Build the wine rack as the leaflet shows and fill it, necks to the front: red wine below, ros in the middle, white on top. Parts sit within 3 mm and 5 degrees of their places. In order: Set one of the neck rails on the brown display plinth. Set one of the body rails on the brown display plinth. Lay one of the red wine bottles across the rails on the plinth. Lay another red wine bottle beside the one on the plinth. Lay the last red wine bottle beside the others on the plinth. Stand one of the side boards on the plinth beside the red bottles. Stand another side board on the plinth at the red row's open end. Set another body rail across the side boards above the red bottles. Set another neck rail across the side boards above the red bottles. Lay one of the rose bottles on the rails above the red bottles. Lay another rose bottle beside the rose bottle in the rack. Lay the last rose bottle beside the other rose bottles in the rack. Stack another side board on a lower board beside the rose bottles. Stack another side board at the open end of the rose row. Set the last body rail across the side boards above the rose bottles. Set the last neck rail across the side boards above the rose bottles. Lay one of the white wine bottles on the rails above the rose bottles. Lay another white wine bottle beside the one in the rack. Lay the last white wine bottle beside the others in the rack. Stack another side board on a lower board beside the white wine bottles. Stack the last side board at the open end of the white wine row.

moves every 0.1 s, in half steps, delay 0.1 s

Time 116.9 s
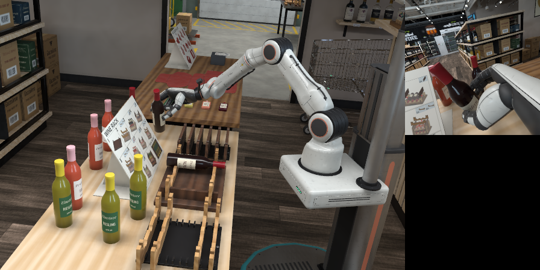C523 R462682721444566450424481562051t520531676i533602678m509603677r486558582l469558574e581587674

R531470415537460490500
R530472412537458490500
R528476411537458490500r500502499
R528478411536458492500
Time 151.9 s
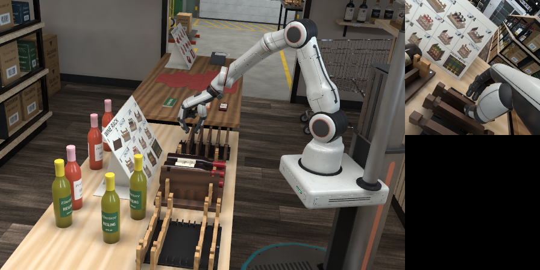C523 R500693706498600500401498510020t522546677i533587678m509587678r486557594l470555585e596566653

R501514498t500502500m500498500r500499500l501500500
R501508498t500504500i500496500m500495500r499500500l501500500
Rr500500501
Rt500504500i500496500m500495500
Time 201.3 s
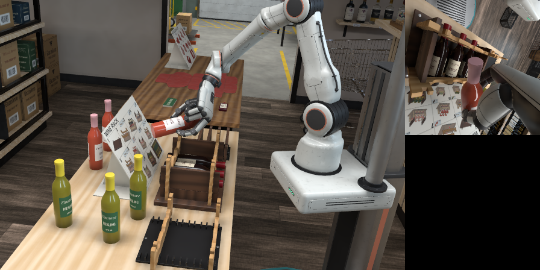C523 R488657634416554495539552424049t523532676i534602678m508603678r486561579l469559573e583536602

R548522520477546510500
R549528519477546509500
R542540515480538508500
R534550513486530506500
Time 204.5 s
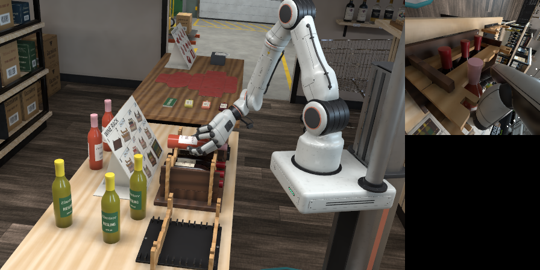C523 R503681644415546523491531405054t523529677i534604678m509605678r486561579l469559573e582544619

Rt499494500i499505500m500506500r500499502l500499502
Rt499491500i499507500m500507500l500500504
Rt499493500i500504500m500504500r500497508l500499505
Rt500498500m499500500r500498505l502496506
R501496498t500501500r500496506l501497507
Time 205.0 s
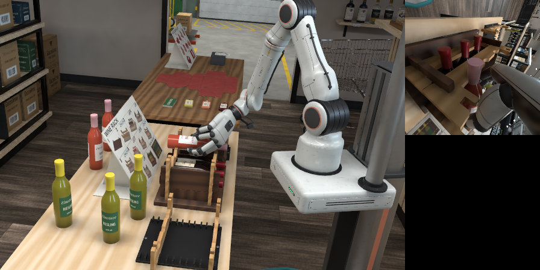C523 R503681644415546523491531405068t521521677i534610678m509612678r486559583l468559576e582544619

R499482493m500499500r500497505
R499466488t500498500i500503500m500502500r500498504l500500503
R499456484t500496500i500505500m500505500r500500503l501500502
R497450485502498501500t500496500r500501502
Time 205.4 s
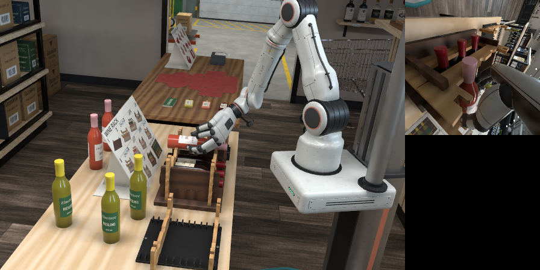C523 R503677643415546524491531405067t521522677i534610678m509611678r486555590l469556583e584542616

R485446494506494505500
R471442508513488514500r500501502
R454446528525482522500
R441452544533478528500
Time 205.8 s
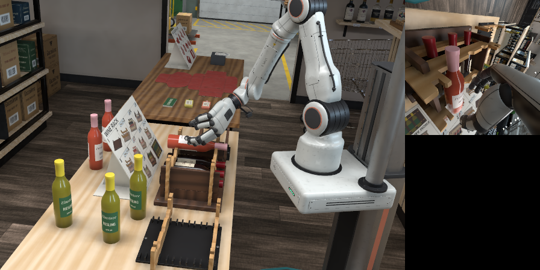C523 R499665641412541522493536407075t521518677i534615678m509615678r486556593l470555584e587537608

R437460551535478532500
R438466554538478531500
R443472554539480529500
R445474553541480530500
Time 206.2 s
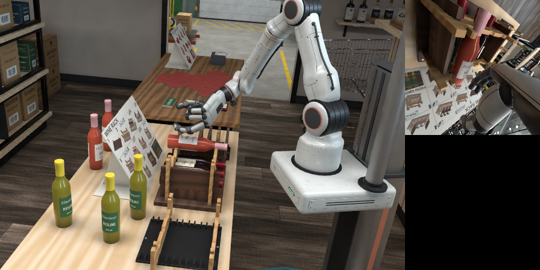C523 R485655652402516513498558419076t521518677i534615678m509615678r486557593l470555584e583540613

R449478550542482528500
R450480548543484527500
R453484543544484523500
R456488540545486521500
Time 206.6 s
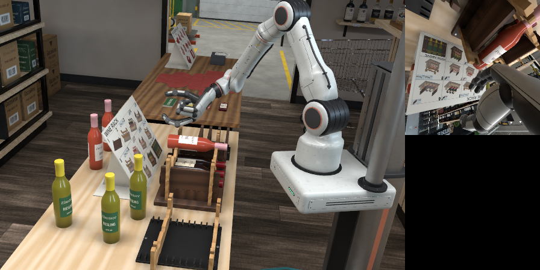C523 R473649663400492499494580440076t521518677i534615678m509615678r486557593l470555584e578547621

R457492539545486521500
R457496534546486520500
R461500527547486518500
R462504521546486515500
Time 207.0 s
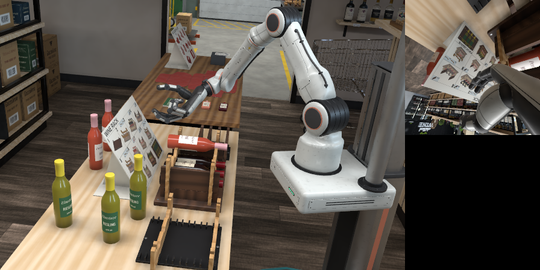C523 R463646670404480480486594470076t521518677i534615678m509615678r486557594l470555584e573554627

R467508516541488512500
R474508511534492509500
R482506504524496506500
R488502501516496504500
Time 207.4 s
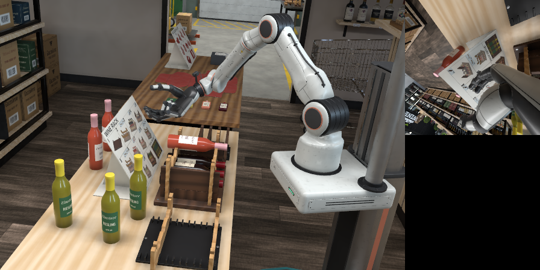C523 R456648673409479463478597499076t521518677i534615678m509615678r486557594l470555584e568560631

R496502500
hold
R503498499500502500500
hold
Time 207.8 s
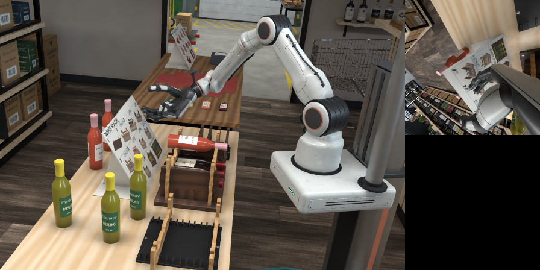C523 R454649674411480460476597505076t521518677i534615678m509615678r486557594l470555584e567561631

hold
B500499500
B497493500
B493481500
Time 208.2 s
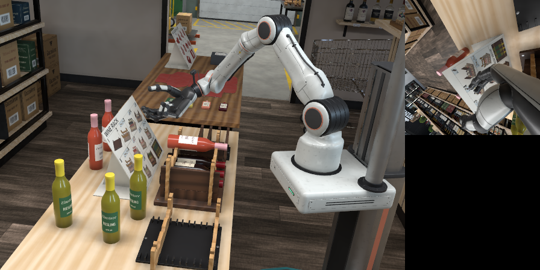C523 R454649674411480460476597505076t521518677i534615678m509615678r486557594l470555584e567561631

B489467500
B485456500
B482449500
B481445500
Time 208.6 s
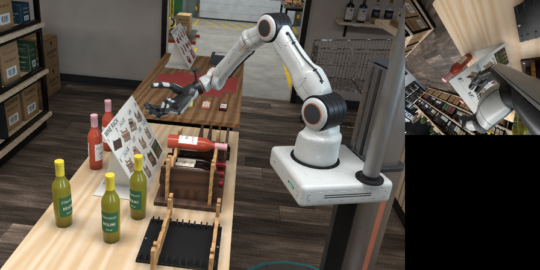C523 R456649687410480461476597505076t521518677i534615678m509615678r486557594l470555584e569560645

B482445500
B483448500
B485456500
B488466500
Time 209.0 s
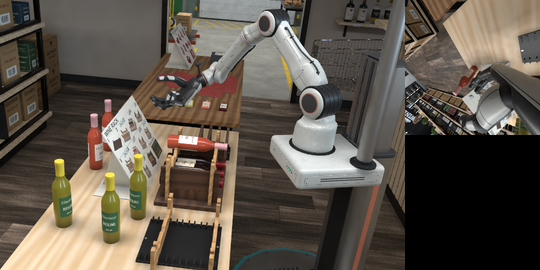C523 R459649713410480460476597505076t521518677i534615678m509615678r486557594l470555584e572561670

B493479500
hold
hold
hold
